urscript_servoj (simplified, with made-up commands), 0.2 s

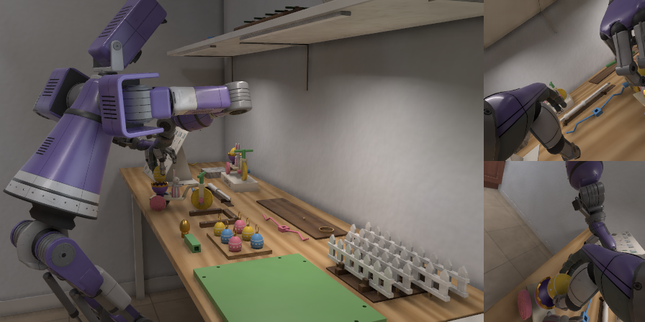R joints 119 23 -109 130 51 -47 43, 330 85 147, 10 -2 -99, 20 98 0, 39, tips 15 19 124, 23 72 125, 6 74 125, -10 42 56. L joints 86 85 -90 128 11 -14 63, 448 212 136, 34 -24 -91, -75 51 -42, 75, tips 15 -1 124, 24 -92 125, 7 -92 125, -10 -40 66. Torso joints 431. Base. Camera -693 -1309 476, 72 68 -17, 69 -73 0
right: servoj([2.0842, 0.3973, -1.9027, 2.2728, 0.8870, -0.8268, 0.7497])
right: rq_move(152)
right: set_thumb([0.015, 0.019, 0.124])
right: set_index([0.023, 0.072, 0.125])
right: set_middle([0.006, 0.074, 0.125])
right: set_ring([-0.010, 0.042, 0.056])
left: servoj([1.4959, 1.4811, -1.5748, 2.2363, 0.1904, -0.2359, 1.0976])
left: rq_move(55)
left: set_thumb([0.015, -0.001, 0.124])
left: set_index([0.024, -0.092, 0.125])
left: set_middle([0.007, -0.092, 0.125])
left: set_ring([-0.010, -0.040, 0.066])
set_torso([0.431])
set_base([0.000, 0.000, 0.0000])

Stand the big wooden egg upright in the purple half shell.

right: servoj([2.0389, 0.4085, -1.9195, 2.2673, 0.8287, -0.8126, 0.7454])
right: rq_move(191)
right: set_thumb([0.016, 0.029, 0.122])
right: set_index([0.023, 0.068, 0.124])
right: set_middle([0.006, 0.069, 0.124])
left: set_thumb([0.015, -0.002, 0.124])
left: set_index([0.024, -0.091, 0.125])
left: set_middle([0.006, -0.092, 0.125])
set_base([0.000, 0.000, 0.0002])
